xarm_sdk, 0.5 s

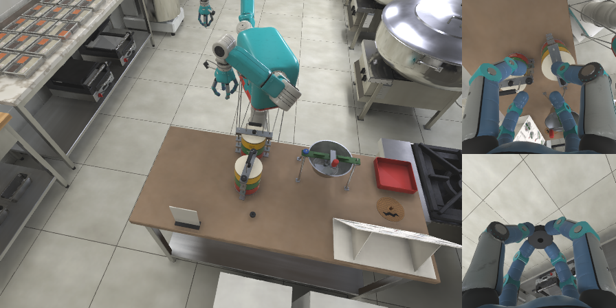R 244 -516 283, 0 0 -100, 95 -33 0, 21, tips 0 -16 123, 19 0 122, 0 18 123, -16 0 123. L 327 366 448, 0 0 -100, 1 -100 0, 42, tips 0 28 123, 28 0 123, 0 -28 123, -28 0 123. Base. Camera 526 1212 1201, -15 -57 -81, -97 25 0
right.set_servo_cartesian([244.0, -516.4, 282.6, 179.8, 0.0, 70.9])
right.set_gripper_position(141)
right.move_thumb(0.0, -16.2, 122.6)
right.move_index(18.5, 0.0, 122.5)
right.move_middle(0.0, 18.1, 122.5)
right.move_ring(-15.7, 0.0, 123.2)
left.set_servo_cartesian([327.2, 365.6, 447.7, 180.0, 0.1, 0.4])
left.set_gripper_position(284)
left.move_thumb(0.0, 27.7, 123.1)
left.move_index(27.9, 0.0, 123.2)
left.move_middle(0.0, -27.8, 123.2)
left.move_ring(-27.8, 0.0, 123.2)
base.move(0.0, 0.0, 0.0)

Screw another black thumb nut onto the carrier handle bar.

right.set_servo_cartesian([243.7, -516.8, 282.5, 179.8, -0.1, 70.9])
right.set_gripper_position(43)
right.move_thumb(0.0, -5.3, 117.2)
right.move_index(2.6, -1.0, 114.5)
right.move_middle(0.0, 3.0, 115.1)
right.move_ring(-0.5, -1.0, 116.0)
left.set_servo_cartesian([326.8, 365.1, 448.1, 180.0, 0.0, 0.4])
left.move_thumb(0.0, 27.4, 122.8)
left.move_index(27.2, 0.0, 123.3)
left.move_middle(0.0, -27.2, 123.3)
left.move_ring(-27.2, 0.0, 123.3)
base.move(-0.3, -0.4, 0.4)
